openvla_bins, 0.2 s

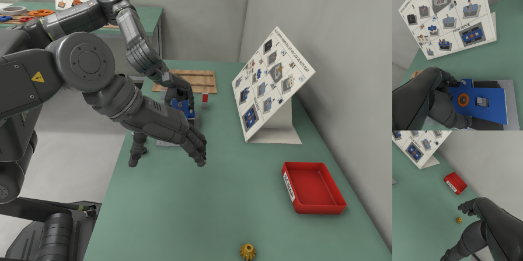R -56 48 472, -4 78 62, 97 -12 22, 96, tips 15 -12 123, 21 106 124, 4 106 125, -13 107 122, -28 104 102. L -56 -74 852, -4 79 62, -83 32 -45, 51, tips 16 -4 125, 15 -96 127, 6 -44 73, -10 -40 65, -21 -39 59. Base. Camera 557, 4 -78 -62

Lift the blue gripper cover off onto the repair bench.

128 128 128 128 128 128 255 128 128 128 128 128 128 128 128 128 128 128 128 128 128 128 128 134 133 128 128 128 146 128 128 128 128 131 128 128 128 128 127 128 129 128 128 128 128 128 128
